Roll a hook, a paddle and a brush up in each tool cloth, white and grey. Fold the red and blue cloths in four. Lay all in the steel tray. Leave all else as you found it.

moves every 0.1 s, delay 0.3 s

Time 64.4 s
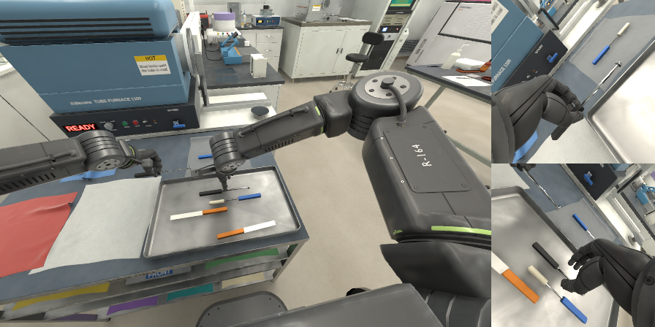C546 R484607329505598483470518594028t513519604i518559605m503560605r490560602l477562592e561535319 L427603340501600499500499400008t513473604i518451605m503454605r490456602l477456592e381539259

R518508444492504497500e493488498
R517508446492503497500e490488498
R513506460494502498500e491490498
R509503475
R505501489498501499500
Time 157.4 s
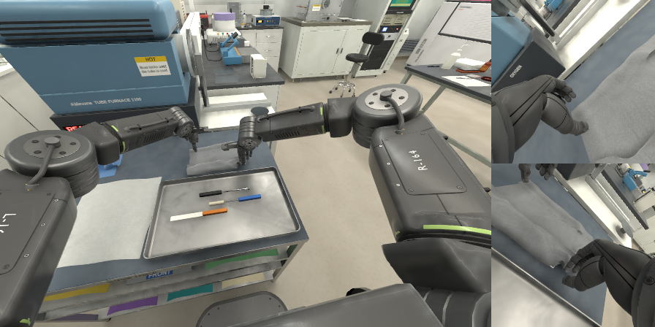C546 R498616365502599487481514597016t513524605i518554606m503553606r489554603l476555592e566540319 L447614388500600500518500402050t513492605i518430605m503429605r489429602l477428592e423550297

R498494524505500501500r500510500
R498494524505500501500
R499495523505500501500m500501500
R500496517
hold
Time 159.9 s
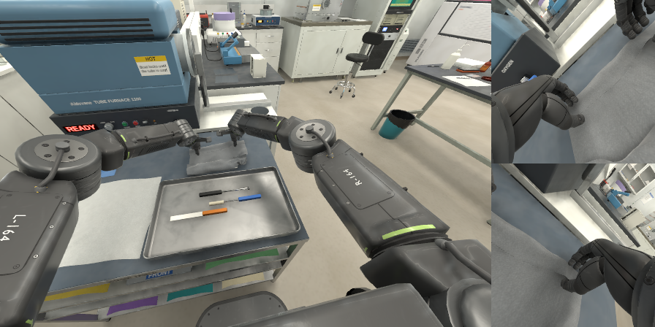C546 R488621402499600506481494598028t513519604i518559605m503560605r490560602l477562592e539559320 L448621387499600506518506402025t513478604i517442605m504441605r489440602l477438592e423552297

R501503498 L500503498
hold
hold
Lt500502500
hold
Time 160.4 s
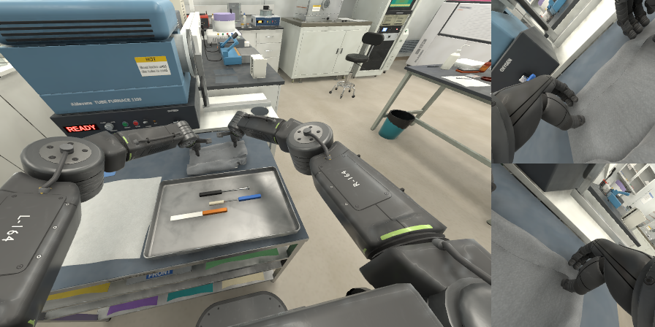C546 R488623403499600506481494598027t513520604i518559605m503560605r490560602l477562592e538560320 L448623388499600506518506402027t512480605i517441606m504441605r489440602l477438592e423553297

Rt499500500i500499500m500498500r500499500l500498500 Lt500501500i500501500m500501500r500501500l500501500
Rt500506499i500496499m500499500r500494500l500494500
R500503499t501513497i500493498m500497499 L500502500t500499500i500502500m500502500r500502500l500502500
Rt502520494i500490497m500496498 L500502501t501493499i500505499m500502499r500506500l499507500
R500502500t502520494i500491498m500495499 L500502502t501485497i500509498m500504499r500506500
Rt501513496i500493499r500498500l500498500 L500502502t502477493i500511497m500506498
R500499500m500496500r500497500l500497500 L500502502i500509497r500503500l500503500
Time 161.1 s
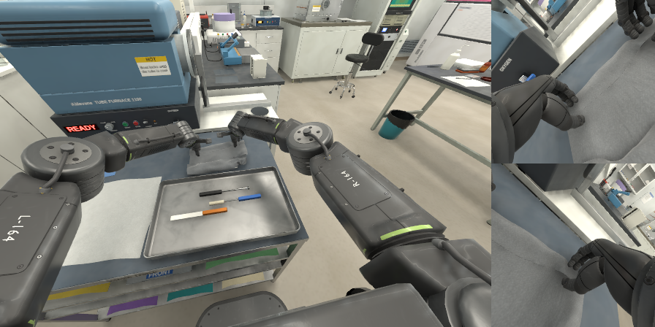C546 R488623403499600506481494598022t513522604i518555604m503558605r490556602l476557592e538560320 L448623388499600506518506402025t513480604i517442606m504442605r489441602l477439592e423554298

Rt501507497i499493498m500496499r500496500l500496500 L500500502t501487495i500506498m500505499r500504500l500503500
Rt502508497i499493498m500496499r500496500l500496500 Lt501495499i500504499m500504500r500504500l500503500
Rt502506498 L500499500t501496499i500505499l500503500
R500499498t501504499i500494498m500498500r500498500l501498500 L500499500t499513505i500494502m500497502r500498500l500499500
Ri500495499r500498500l501498500 L500499501i500495502m500498502l500497500
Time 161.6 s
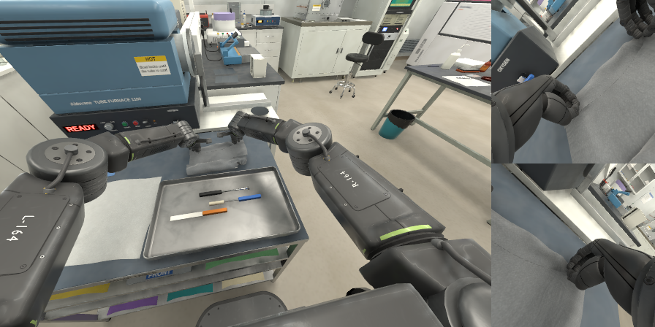C546 R488623403499600506481494598000t513539599i517549603m503551603r490551602l476553592e537561319 L448623389499600506518506402000t514460599i518452603m504449603r489449603l477448592e424554297

R500499499t501501500i500496499 Li500495502m500497502
Rt500486505i500505502m500503502r500504500l500504500 Lt499507502
Ri501506502m500503502 Lt499507502
Rt500488504i501507502 Lt499507502
Ri501506502m500501501 Lt499508502i500501500
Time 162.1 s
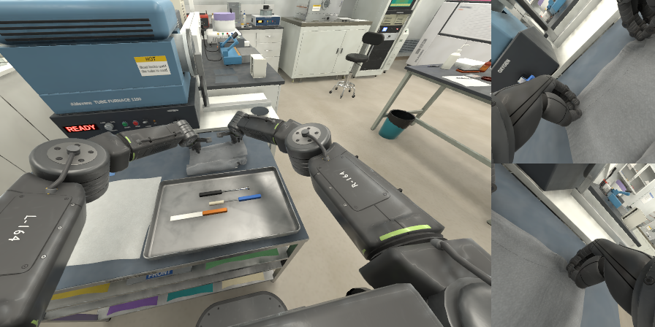C546 R488623403499600506481494598000t513541599i517547604m504549603r490548602l477550592e537561319 L447623389499600506518506402008t513468603i518448605m504449605r489448603l477446592e425555297

Rt500496502i500505502
Rt500495502i500504501 Lt500508502m500501500
R501501498
Rt500494502
Ri500501500 Lt500507501
Rt500497501i500496499m500498500r500498500l500498500 Lt500507501
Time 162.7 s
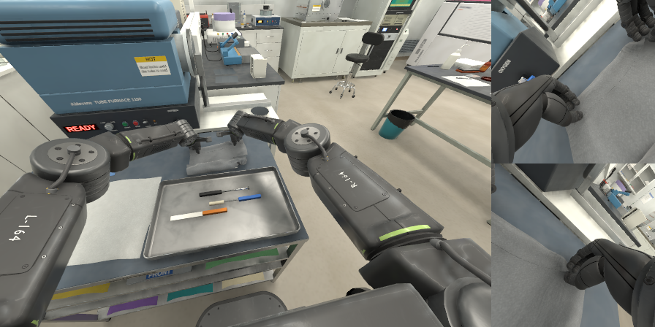C546 R487623404499600506481494598010t513530604i518553606m503552605r490552602l477554592e536561319 L447623390499600506518506402011t513472604i518448605m504448606r489448603l477446592e425555298

Ri500495499 Lt500507501
Rt500498500m500499500r500497500l500497500 Lt500507501
Rt500504499i500497499m500499499r500495500l500495500
Rt501508498i499495499m500498499l500495500
Rt501511497i499494498
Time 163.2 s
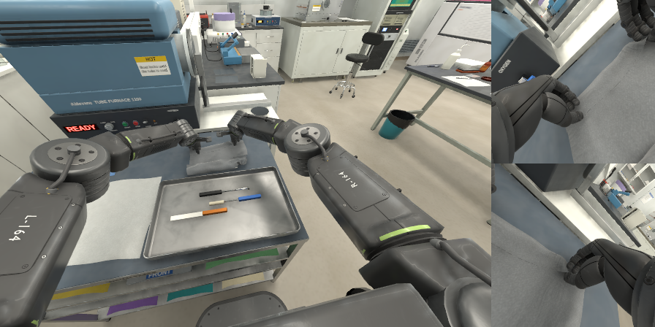C546 R487623404499600506481494598008t513530604i518552606m503550605r490551602l477553592e536561319 L447623390499600506518506402012t513473604i518449605m504449606r489448603l477446592e425555298

Rm500498499
Rt501507497r500498500l500499500
Ri500496499m500498500
hold
Lt500505502
hold
Rl500499500 L500502498
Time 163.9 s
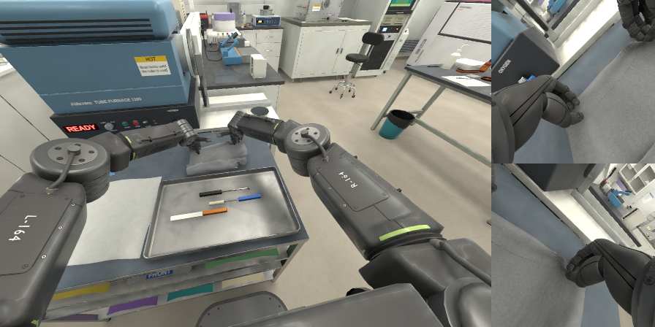C546 R487623403499600506481494598000t513536603i517548604m503548604r490545602l477547592e536561319 L447623390499600506518506402013t513474604i518449605m504449606r489448603l477446592e425555298

Rt501506498 Lt500505501
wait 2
R501498497t501507498 L500500498t500507500i500498500m500498500r500498500l500498500
R501495497 L500497498l500499500
R501493496i500495498 L500493499t500509500i500496500m500496500r500496500l500497500
R502490496m500498499r500499500l500499500 L500491498t499507500i500498500m500498500r500498500
R502489494e504489502 L500491498t500505500i500496500m500496500r500496500l500496500
R502489493 Lt500499500
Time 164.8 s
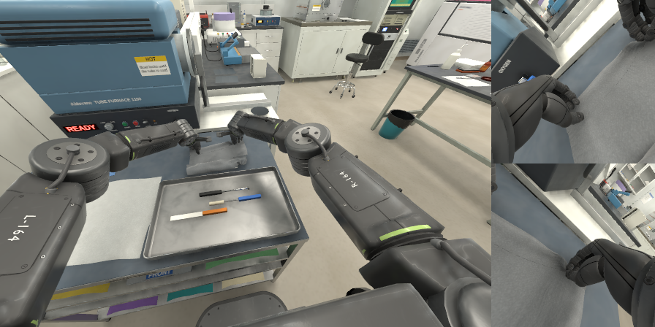C546 R488623403499600506481494598000t513537603i518548605m504547604r490544602l477546592e537561319 L447622390499600506518506402016t513476605i518447605m504447606r489447603l477445592e425554297

R502490493m500499500 Lt500499500i500496500m500496500r500496500l500496500
R502491492i499494498
R502491493 Lt500502500i500496500m500496500r500496500l500496500
R501491493
R501493494
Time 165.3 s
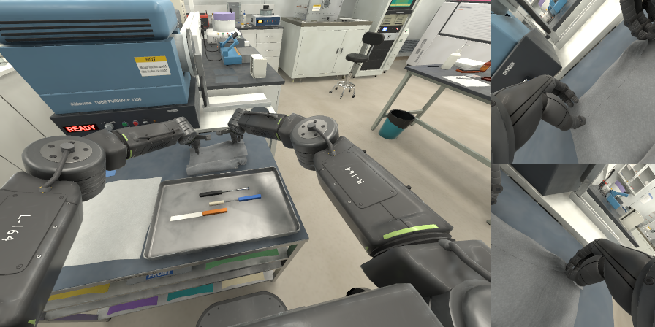C546 R488620402499600506481494598000t513537603i518548605m503546604r490543602l477545592e540556320 L447620389499600506518506402027t513482605i518443605m504443606r489442603l477441592e424553297

hold
hold
hold
hold
hold
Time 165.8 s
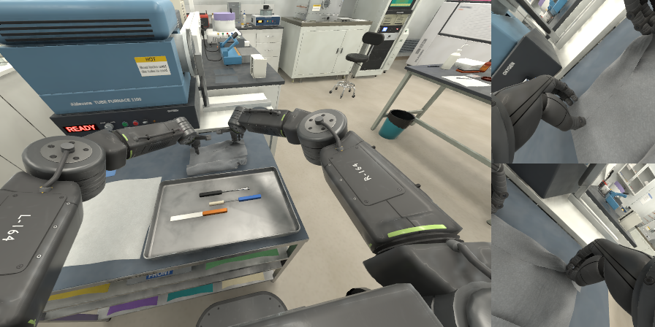C546 R488617400499600506481494598000t513537603i517548605m503546604r490543602l477545592e543553320 L447620389499600506518506402032t512483605i518438605m503438606r489438603l477436592e424553297

hold
R501499498
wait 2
R501493496500498500500 L503498497501502500500
R502488494500496500500 L505497496501504500500
R502483492500495500500 L507496494501505500500
R503481492500494500500 L508495493501506500500m500499500l500499500
R503480492500494500500 L509495493501506500500
R503480492500493500500 L508495493501507500500i500499500r500499500
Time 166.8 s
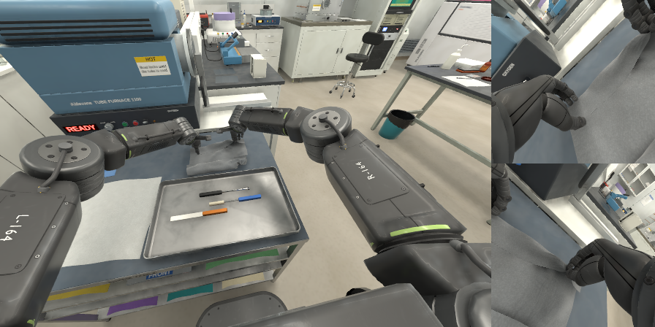C546 R489615399499600506479494598000t513537603i517548605m503546604r490543602l477545592e544552320 L448620389499600507516507402032t512483605i518438605m503438606r489438603l477436592e424553297

R502480492500493500500 L508495494501507500500
R502482492500494500500 L507495494501506500500
R502486494500495500500 L506496495501505500500
hold
hold
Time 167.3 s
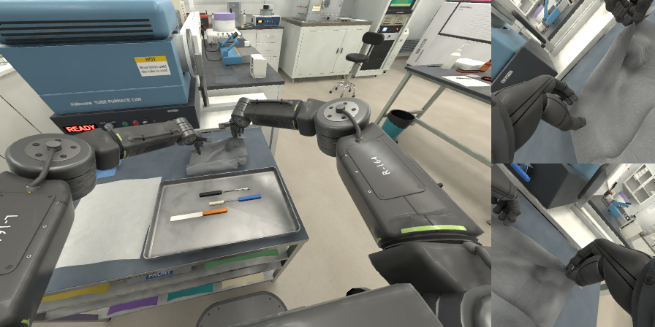C546 R489608397498600506471494595000t513537603i517548605m503546604r490543602l477545592e550548321 L451619387499600508508508401034t512483605i518437605m503437606r489437603l477435592e421551296

hold
hold
R501499493 L499498497t500501500l500499500
R503499488501500501500 L498496495i500499500m500499500r500499500
R504498483502500501500e512490499 L497494494
R504498481 L497494493t500501500l500499500
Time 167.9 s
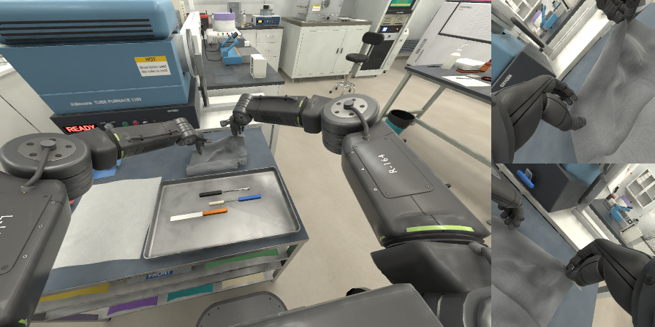C546 R490606396498600506468494594000t513537603i517548605m503546604r490543602l477545592e552546321 L452618386499600509504509400034t512483605i518437605m503437606r489437603l477435592e420551296

R504497479502500501500 L497494493
R504498479 L497494493t500501500i500499500m500499500r500499500
R505498480502500501500 L496494493
R505499480502500501500 L496493493t500501500l500499500
R504498480t501507497 L496494493
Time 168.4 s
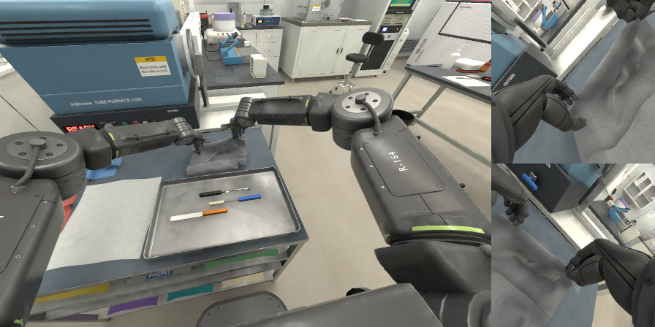C546 R490605392497600508468492594000t513537603i517548605m503546604r490543602l477545592e557542320 L451617385500600509504509400035t512484605i518436605m503436606r489436603l477434592e418549295

R504497480502500500500 L497494493t500502500i500499500m500499500r500499500
R504497480502500500500 L497494493
R505498480502500500500e510494497 L497493493l500499500
R504498480502500501500 L496493493
R504498481502500501500 L497494493
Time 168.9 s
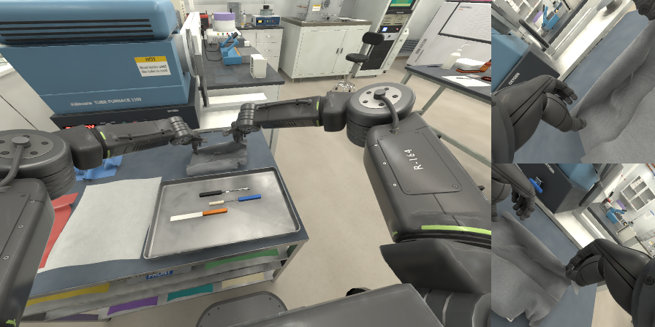C546 R492605384496599510468489594000t513538603i517548605m503546604r490543602l477545592e563540319 L450614383499600509504509400038t512486605i518435605m503435606r489435603l477433592e415547293

R503499486 L497495495
R502499491
hold
hold
hold
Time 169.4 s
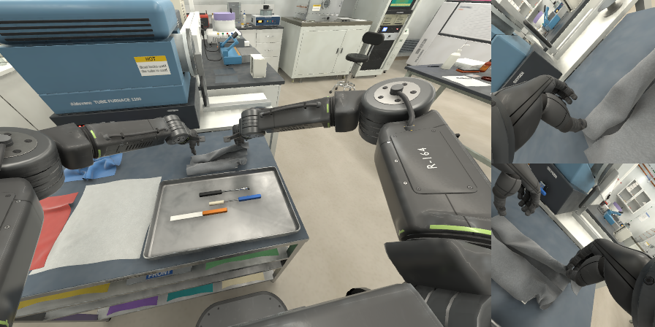C546 R493604378495599513468486594000t513538603i517548605m503546604r490543602l477545592e568537318 L449612381500600509504509400040t512487605i518435605m503435606r489434603l477432592e413545292

hold
hold
hold
hold
hold
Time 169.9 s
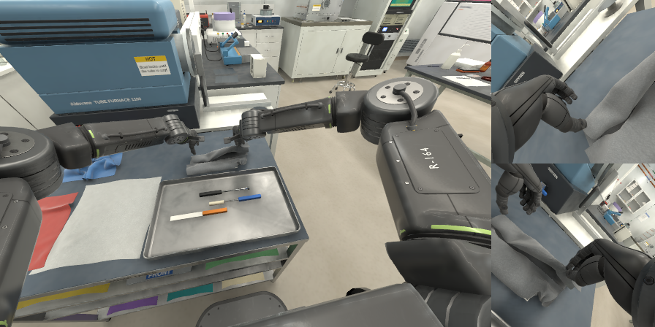C546 R494604376495599513468486594000t513538603i517548605m503546604r490543602l477545592e568537318 L448612381500600509504509400040t512487605i518435605m503435606r489434603l477432592e412545292

R499500505500501500500
R498501511499502500500
R497501517
R496502519499502499500
R496501520499502499500
R496501520499503499500
R496501520499503500500
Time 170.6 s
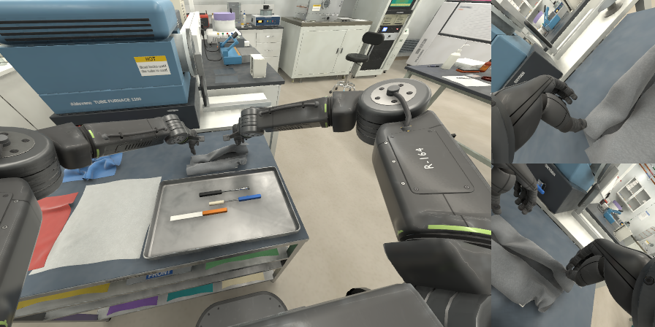C546 R493604380496599512469487594000t513538603i517548605m503546604r490543602l477545592e566538318 L448612381500600509504509400040t512487605i518435605m503435606r489434603l477432592e412545292

R496501520499503500500
R496501520499503500500e479506503
R496501519
R496504516500502500500
R497508514500502500500
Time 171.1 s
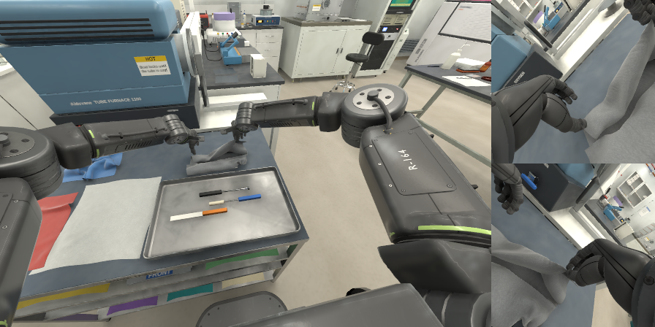C546 R492605388497599510473489596000t513538603i517548605m503546604r490543602l477545592e560541320 L448612381500600509504509400040t512487605i518435605m503435606r489434603l477432592e412545292

R498511512501502500500
R498512511501502500500
R498512510501502500500
R499512510500502500500
R498512509500502500500
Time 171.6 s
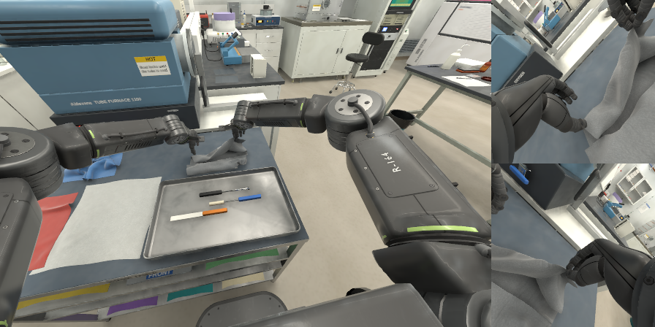C546 R490608394497599510475490596000t513538603i517548605m503546604r490543602l477545592e554544320 L448612381500600509504509400040t512487605i518435605m503435606r489434603l477432592e412545292

R499513509500502500500
R498512509501502500500
R498513510501502500500
R498512510501502500500
R498513510500502500500
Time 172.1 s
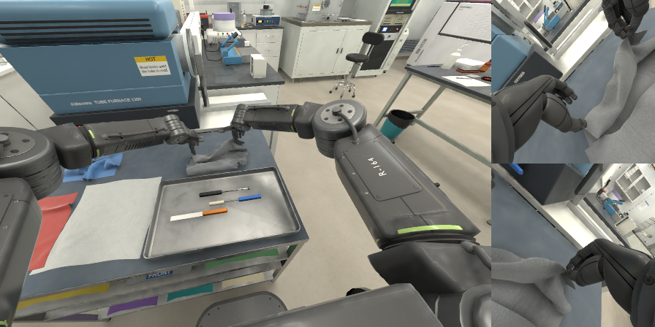C546 R490613398498599510478490597000t513538603i517548605m503546604r490543602l477545592e549549321 L448612381500600509504509400040t512487605i518435605m503435606r489434603l477432592e412545292

R499512510500502500500
R499512509500502500500
R499508506
hold
hold
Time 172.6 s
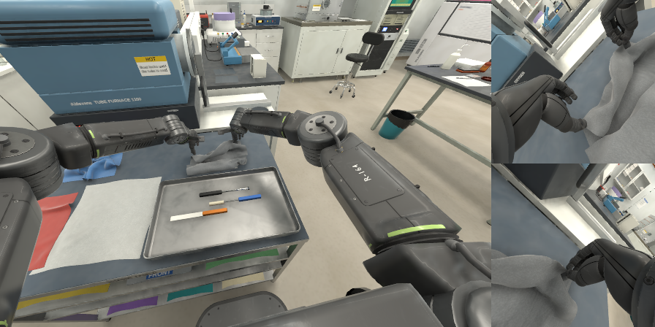C546 R489617402498599510480490597000t513538603i517548605m503546604r490543602l477545592e543555320 L448612381500600509504509400040t512487605i518435605m503435606r489434603l477432592e413545292

hold
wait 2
R501496501503500501500
R501493505506500501500
R501490507509500502500
R500489508510500502500
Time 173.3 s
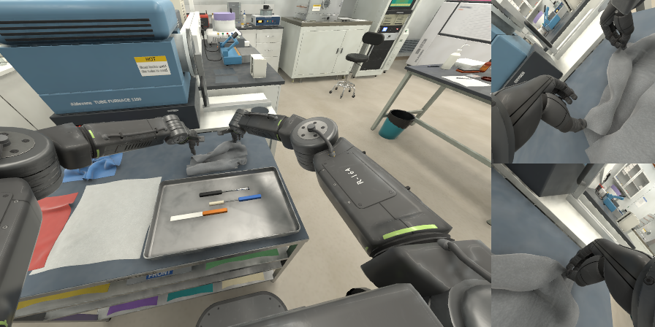C546 R488620404498599510481490598000t513538603i517548605m503546604r490543602l477545592e540558320 L448612381500600509504509400040t512487605i518435605m503435606r489434603l477432592e413545292

R500488509510500502500
R499489509509500502500
R499494508508500502500
R499499507507500501500
R500504507507500501500
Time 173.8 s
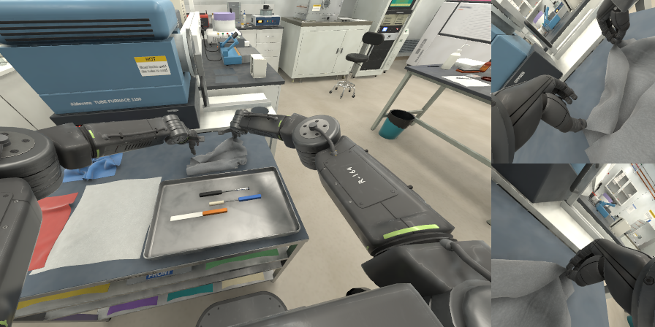C546 R488617408496598520482480596000t513538603i517548605m503546604r490543602l477545592e541557320 L448612381500600509504509400040t512487605i518435605m503435606r489434603l477432592e412545292

R500506507507500501500
R500507507507500501500
R500508507506500501500
R500508507506500501500
R500508506506500501500
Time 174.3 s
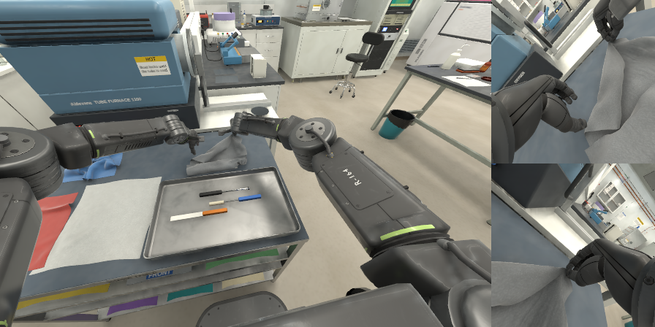C546 R488616412495596529482470594000t513538603i517548605m503546604r490543602l477545592e539559320 L448612381500600509504509400040t512487605i518435605m503435606r489434603l477432592e413545292

R501505504
hold
hold
hold
hold
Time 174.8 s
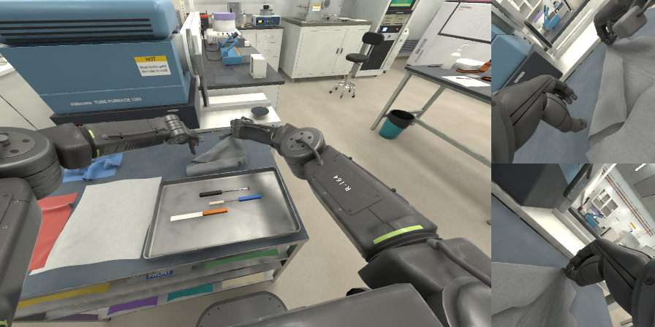C546 R487619415493593536482463591000t513538603i517548605m503546604r490543602l477545592e535564318 L448612381500600509504509400040t512487605i518435605m503435606r489434603l477432592e413545292

hold
hold
hold
R502498497
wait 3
R501499497
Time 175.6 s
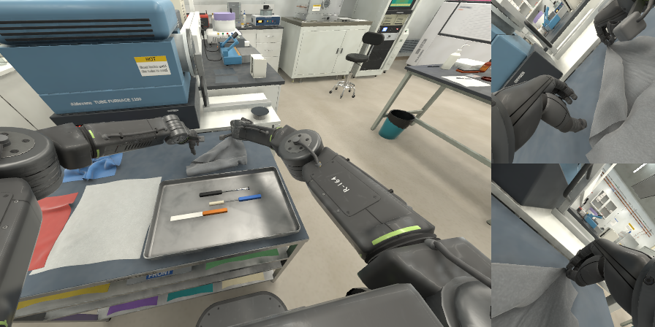C546 R487620416493593537482462591000t513538603i517548605m503546604r490543602l477545592e535564318 L448612381500600509504509400040t512487605i518435605m503435606r489434603l477432592e413545292

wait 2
R502499495499495500500 L512501499499499500500t500499500i500501500l500501500
R503499493498490500500 L523503499497498500500m500501500r500501500
R503499491497486500500 L533505500496497500500t501498500l500502500
R504500490497485499500 L537506500495496499500t500498500i500502500m500502500r500502500
R503500489497484499500 L538506500495496499500t501494499i500503500m500502499l500502500
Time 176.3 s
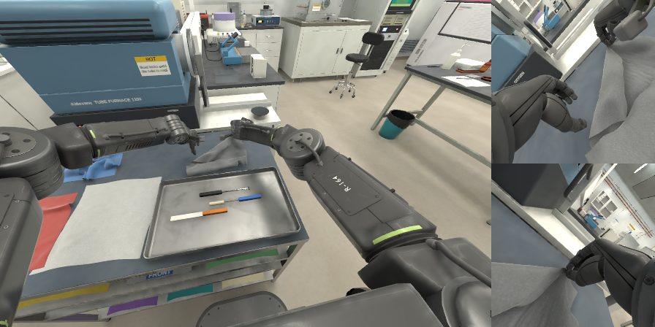C546 R488620415493593537481463591000t513538603i517548605m503546604r490543602l477545592e536564318 L450612381500600508505508400039t512487605i518435605m503435606r489434603l477433592e413545292

R503500490497484499500e515502502 L536506500495497499500t500499500i500501500
R502499492498488500500e512505501 L527507499496498500500m500501500
R502499494 L516509499
L507511499
L502511499
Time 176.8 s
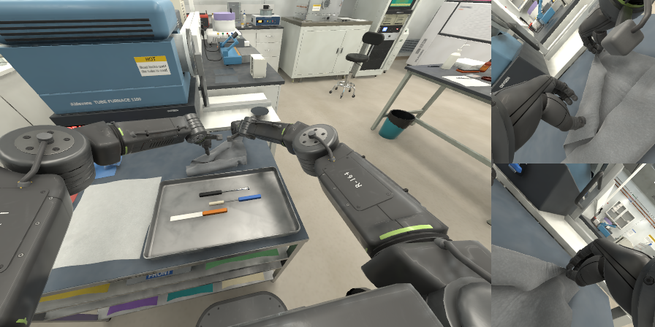C546 R488620412487594531462467587000t513538603i517548605m503546604r490543602l477545592e542562320 L463614381500600502509501400033t513483605i518438605m503437605r489436603l477435592e423547296

L500511499
L500511498e505507502
L500512498e505507502
L500511498e505506502
L500508499
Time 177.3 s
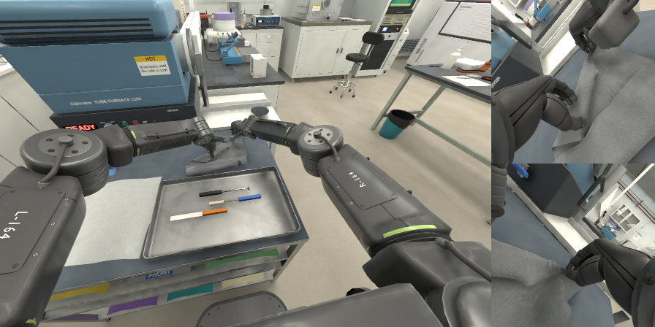C546 R488620412486594529459467585000t512538603i517548605m503546604r490543602l477545592e545563320 L466618381500600500510500400034t513484605i518437605m503438605r489436603l477435592e427550298

hold
hold
hold
hold
hold
